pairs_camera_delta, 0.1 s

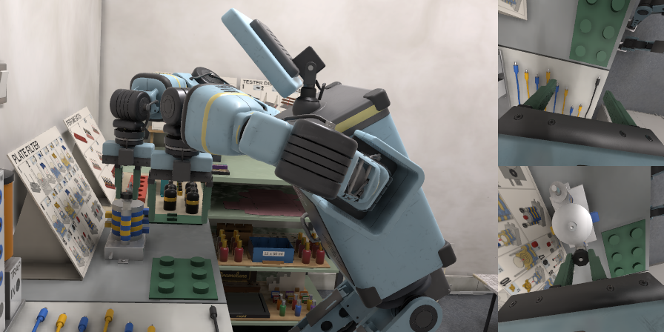R -286 65 1185, -9 98 20, 99 7 8, 27. L -135 94 966, -9 98 20, 99 6 15, 88. Base. Camera 484, 9 -98 -20

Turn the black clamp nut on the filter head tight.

R: position x=+0 y=-1 z=+0 rotation rx=-1.3 ry=+14.8 rz=+3.0 grip=-11 | L: position x=+0 y=+0 z=+0 | base forward=+0 left=+0 turn_left=+0.0
